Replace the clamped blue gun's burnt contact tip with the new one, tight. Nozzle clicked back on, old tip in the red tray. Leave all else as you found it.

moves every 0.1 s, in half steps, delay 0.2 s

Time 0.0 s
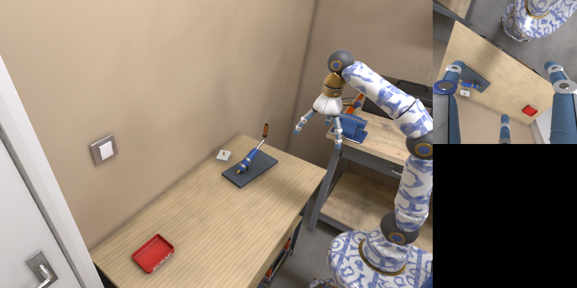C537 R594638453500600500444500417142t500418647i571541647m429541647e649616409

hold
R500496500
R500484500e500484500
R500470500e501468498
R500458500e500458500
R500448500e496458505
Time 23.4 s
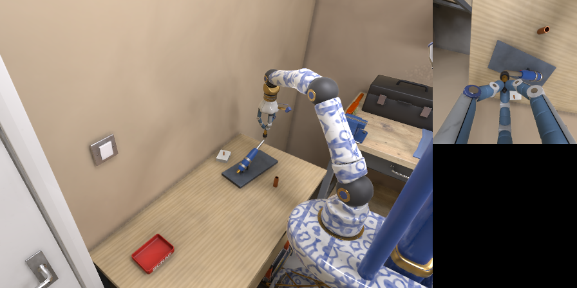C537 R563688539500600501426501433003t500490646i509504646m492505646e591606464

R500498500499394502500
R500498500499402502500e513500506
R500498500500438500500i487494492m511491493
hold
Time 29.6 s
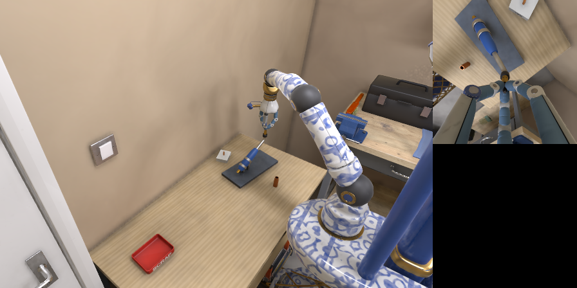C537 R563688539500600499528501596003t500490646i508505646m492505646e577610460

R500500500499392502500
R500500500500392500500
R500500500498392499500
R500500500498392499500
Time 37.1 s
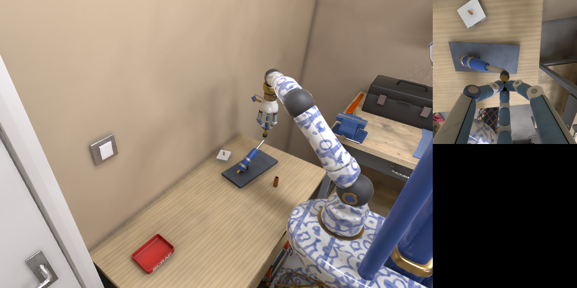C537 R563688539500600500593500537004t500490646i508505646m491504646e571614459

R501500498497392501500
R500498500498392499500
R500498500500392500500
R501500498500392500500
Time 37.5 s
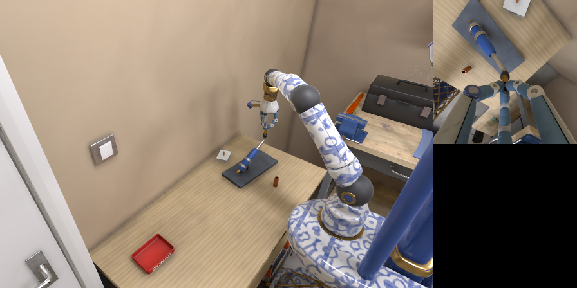C537 R563687539500600499538500593003t500490646i508505646m492505646e576611460

R501500498500392500500e515492505
R500500500497392501500
R500500500497392501500
R503500499500392500500
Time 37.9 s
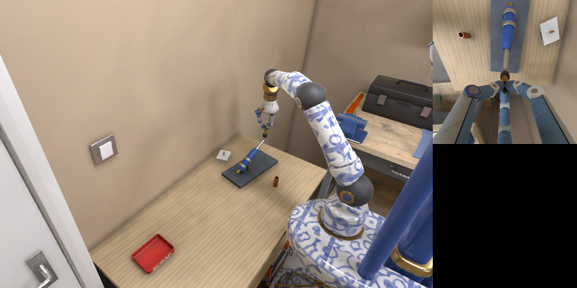C537 R563687539501600500459500591003t500490646i508505646m491505646e581608461

R501498498500392500500i488491492
R500500500500392500500
R502500501499392502500
R500498500499390502500
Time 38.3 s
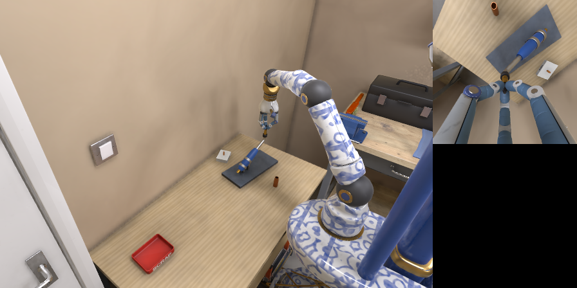C537 R563687538501600500406501534003t500490646i508505646m491505646e585607462

R500500500500392500500
R500500500500392500500e512496503
R500500500500392500500
R500500500500392500500
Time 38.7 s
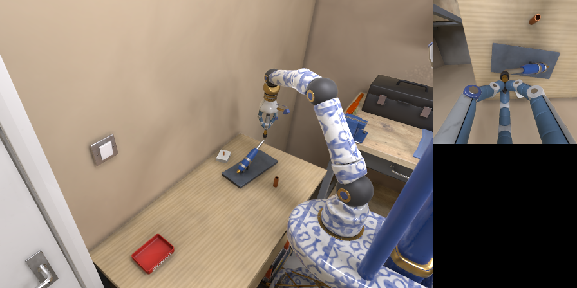C537 R563687538500600501411500455003t500490646i508505646m491505646e590606464

R500500500500392500500
R500500500500392500500
R500500500500400500500
R500500500500436500500
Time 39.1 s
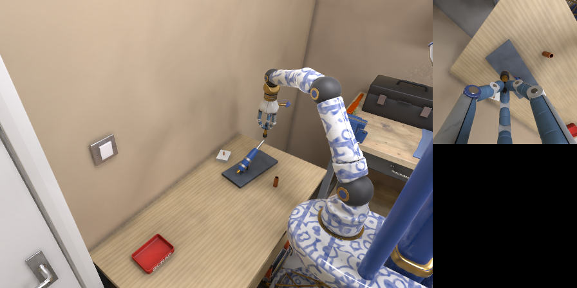C537 R564687539500600501470500405003t500490646i508505646m491505646e593605465

Ri489490492
R500500500500496500500
hold
hold
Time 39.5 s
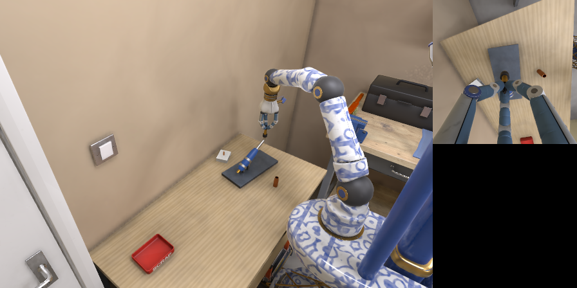C537 R564687539500600501508501400003t500490646i508504646m491505646e596605466

Rt500507496i491493494m509495495
R500500500500504500500t500502499i497498499m503498499
R500500500500518500500t500499500i501500500m499500500
R500500500500534500500t500499500i501501500m499501500
R500500500500558500500t500499500i502501500m499501500
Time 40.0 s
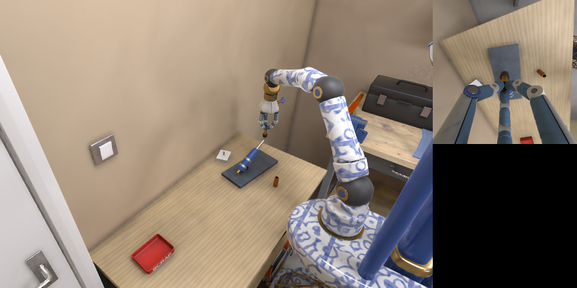C537 R564687539500600501507501400004t500490646i508504646m491505646e596605466

R500500500500578500500t500498500m498501500
R500500500500594500500t500497500i503502500m497502500
R500500500500604500500
R500500500500608500500t500498500m498501500
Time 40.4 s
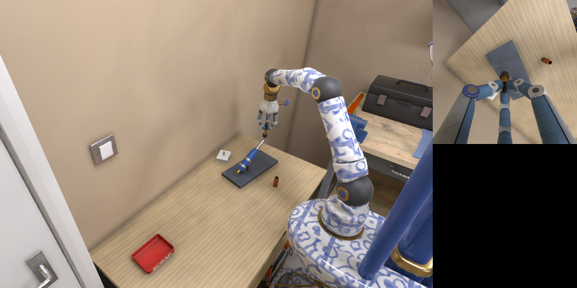C537 R564687539500600501468500405009t500488646i511505647m489506646e594605466

R500500500500608500500i502501500
R500500500501608498500t500499500i501501500e474506491
R500500500501608498500
R498498499500608500500
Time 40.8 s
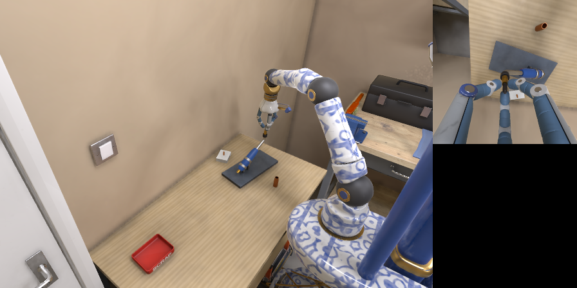C537 R564687539500600500410500456015t500485646i513507647m487508646e591606464

R500498500500608500500
R502500501500608500500
R500500500500608500500
R500500500500608500500
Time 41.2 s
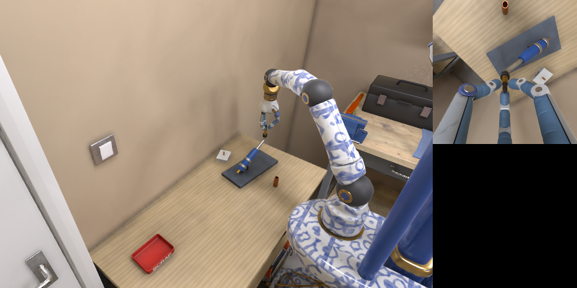C537 R563687539500600500406500535015t500484646i514508647m487508646e586607463

R500500500501608498500
R500500500501608498500e473510493
R500500500500608500500
R500500500502608501500
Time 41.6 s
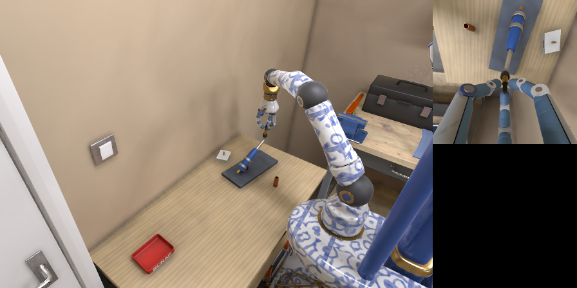C537 R563687539501600500460501592016t500484646i514508647m487508646e581608461

R500498500502608501500
R501498498500608500500
R500500500500608500500
R502500501501608498500e474516495
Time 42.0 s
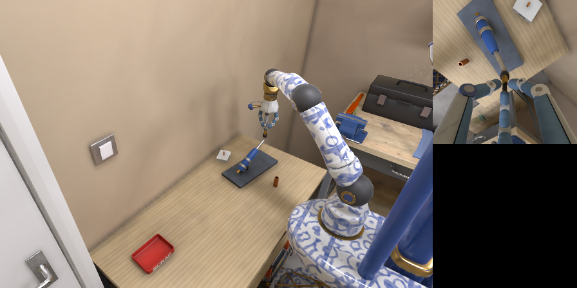C537 R563687539500600500539500592016t500484646i514508647m487508646e577610460

R502500501501608498500
R500500500500608500500
R500500500500608500500
R500500500500608500500
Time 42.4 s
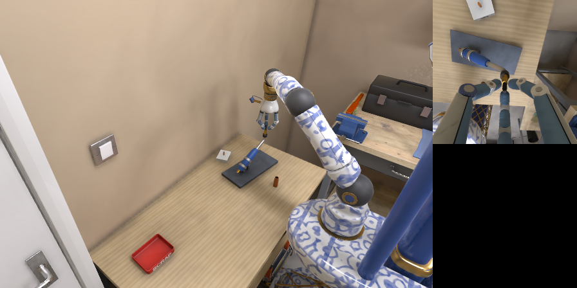C537 R563687539500600500594500535016t500484646i514508647m487508646e572613459

R500500500503608499500e475520493
R501500498503608499500
R501500498500600500500
R500498500500564500500
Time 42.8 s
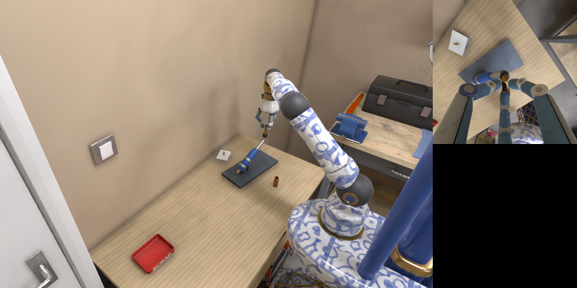C537 R563687539499600500590500457016t500484646i514508647m487508646e567617458

hold
R500500500
hold
hold
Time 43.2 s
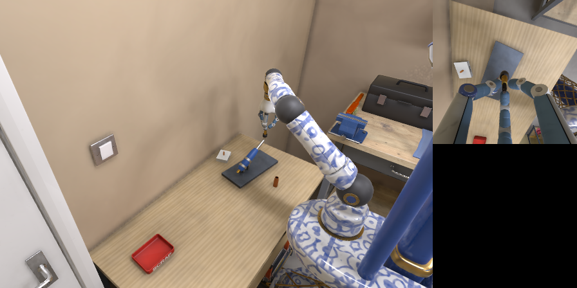C537 R563687538500600500560500420016t500484646i514508647m487508646e564619457

hold
Rt500505500i496498500m504498500
hold
Rt500505500i496498500m504498500
R500500500500496500500t500505500i495497500m504498500
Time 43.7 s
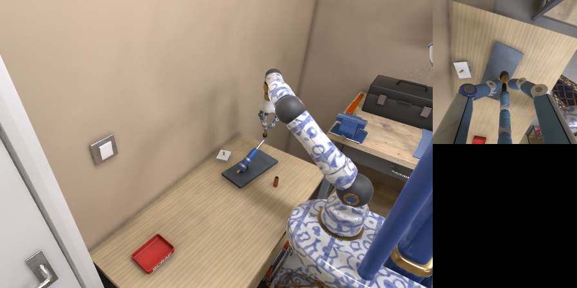C537 R564687539500600500560500420014t500485646i513507647m487507646e564619457

R500500500500484500500t500499500m501500500
R500500500500468500500
R500500500500444500500t500506497i495497496m506496496
R500500500498422499500t500510496i491494493m511494494
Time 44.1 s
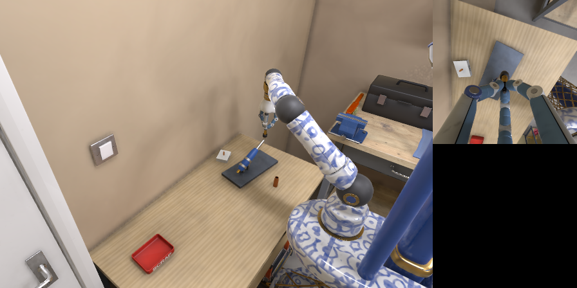C537 R563687539500600500564500423006t500489647i509505647m490506647e565619457

R500500500498404499500t500508497i492495494m509495495e515486505
R500498500499396502500t500508496i491494494m510495494
R501498498499392502500t500509496i489493494m512494494
R501498498500392500500t500510495i488492493m513493493
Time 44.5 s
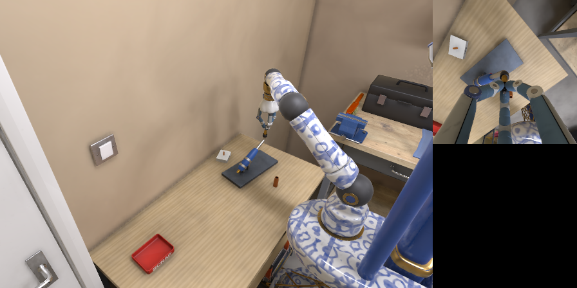C537 R563687539500600500595500468004t500490647i508505646m491505646e568616458

R501498498500392500500t500511494i486492491m514493492
R500500500499392502500e517490505
R500500500499392502500
R500498500500392500500
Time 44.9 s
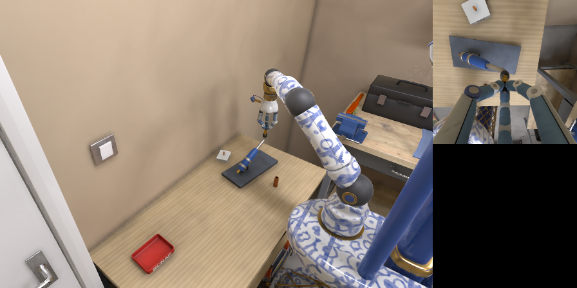C537 R563687539500600500589500545004t500490646i508505647m492505646e573612459

R503498499498392499500
R500500500498392499500
R500500500500392500500i488492492
R501498498499392502500i487491492
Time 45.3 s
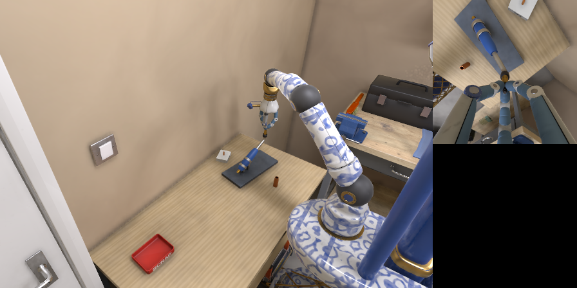C537 R563687539500600500529500596003t500491646i508505646m492505646e577610460

R502500501499392502500
R500500500500392500500
R500498500500392500500e515496505
R500500500498392499500
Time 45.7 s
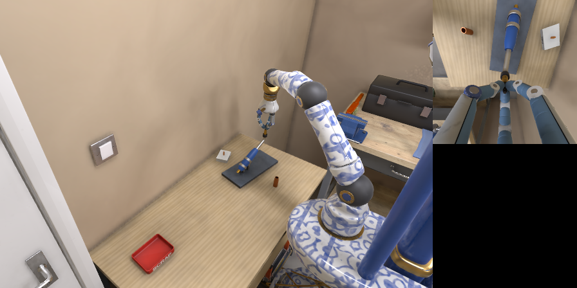C537 R563687539500600500451500587003t500490646i508505646m492505646e582608462

R500500500500392500500
R500500500500392500500
R500500500500392500500
R502500501497392501500
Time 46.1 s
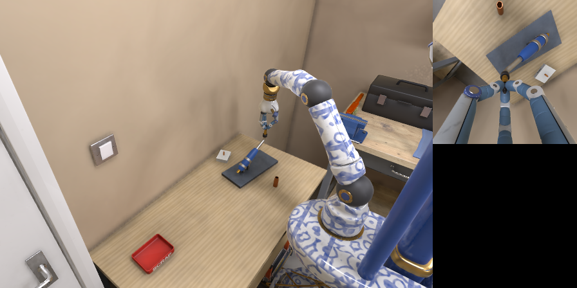C537 R563687539501600500403500525003t500490646i508505647m492505646e586607463

R502500501497392501500
R500500500500392500500
R500500500502392501500
R500500500500392500500
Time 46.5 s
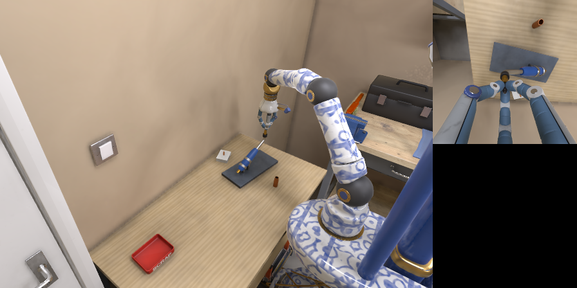C537 R563687539500600500415500447003t500491646i508505647m492505646e591606465

R500500500500392500500e513500506
R500500500499398502500
R500500500499436502500
R500500500500478500500
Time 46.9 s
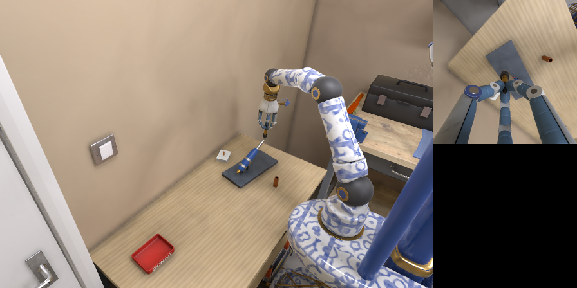C537 R564687539500600501480501402003t500491646i508505647m492505646e595605466

hold
hold
Rt501511494i487492491m514494491
Rt500508496i490494494m511495494
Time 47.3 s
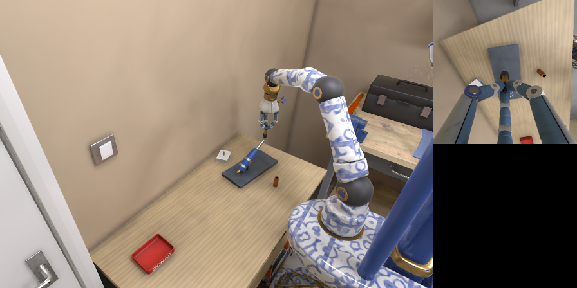C537 R564687539500600500508500400003t500490646i508505647m492505646e596606466

Rt500503499i497498498m504498498
R500500500500504500500t500499500i501500500m499500500
R500500500500516500500t500499500i501500500
R500500500500532500500t500498500i501501500m499501500
R500500500500558500500t500498500i502501500m498501500
R500500500500580500500t500496500i504503500m496502500
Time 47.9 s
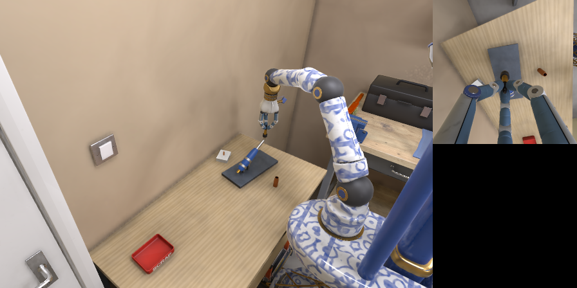C537 R564687539500600500503500400007t500489647i509506647m490506647e596606466

R500500500500594500500i504502500
R500500500500602500500
R500500500501606498500
R500500500501608498500
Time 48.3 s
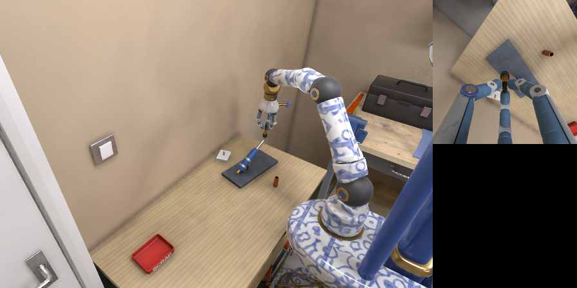C537 R564687539500600501450500413014t500485647i513508647m487508647e593606465

R500500500500610500500
R500500500500608500500
R500500500500608500500e473506493
R500498500500608500500
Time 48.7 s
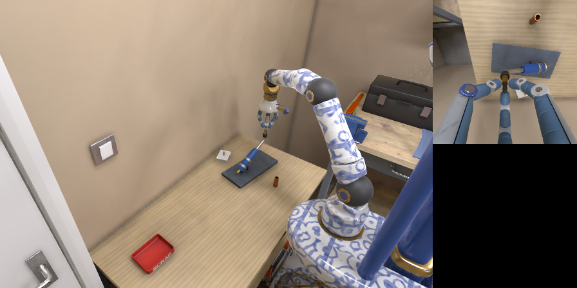C537 R563687539500600501403500475016t500484647i514508647m486508647e589606464

R500498500500608500500
R502500501500608500500
R500500500501608498500
R500500500501608498500
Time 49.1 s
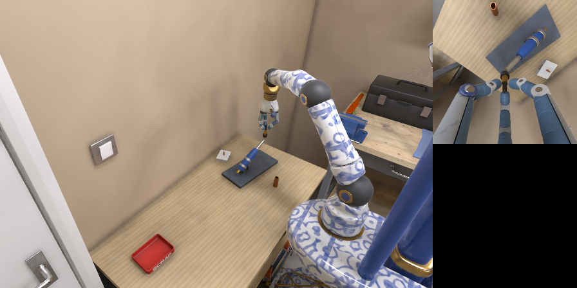C537 R563687539500600500415500553016t500484647i514508647m486508647e584607462

R500500500500608500500
R500500500500608500500
R500500500500608500500
R500498500502608501500
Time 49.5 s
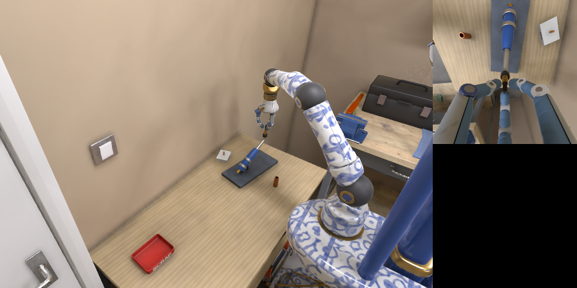C537 R563687539500600500479500598016t500484647i514508647m486508647e580609461

R502498501503608499500e474512491
R500500500501608498500
R500500500500608500500
R503500499500608500500
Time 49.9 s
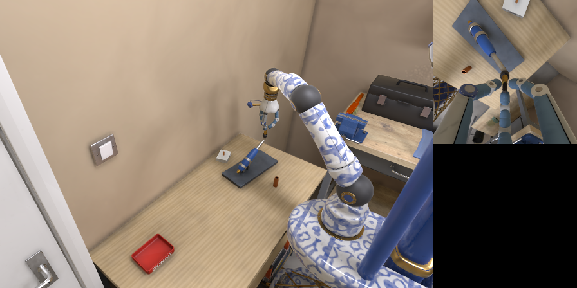C537 R564687539500600500556500583016t500484647i514508647m486508647e575611460

R500500500500608500500
R500500500500608500500
R500500500501608498500e473518493
R502500501501608498500
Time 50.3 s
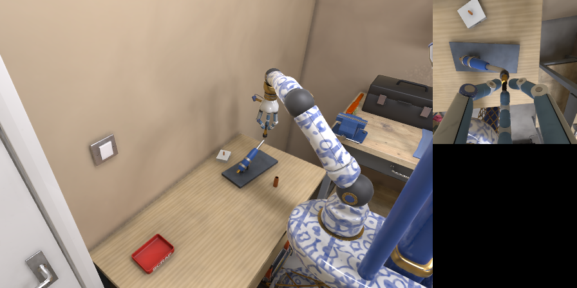C537 R563687539500600499599501516016t500484647i514508647m486508647e571614459

R500500500500608500500
R500500500502600501500
R501498498500564500500
hold
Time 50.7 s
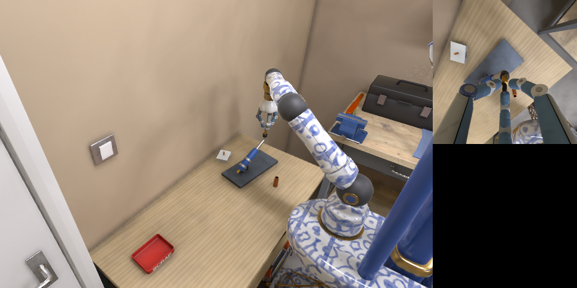C537 R563687539499600500580500440016t500484647i514508647m486508647e566618458

R500500500500504500500
hold
hold
Rt500503500i497498500m502498500
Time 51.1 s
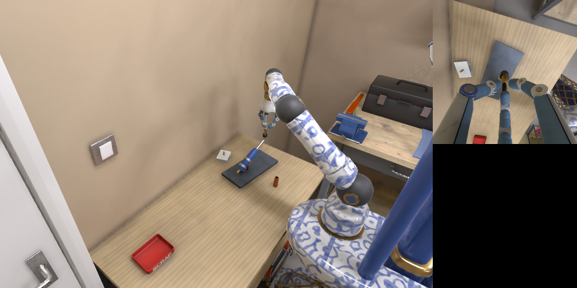C537 R563687538499600500560500420016t500484647i514508647m486508647e565619458

R499500502500498500500t500505500i495497500m504497500
Rt500505500m504497500
R502500501500496500500t500505500i495497500m505497500
R502498501500484500500t500505500i495497500m505497500
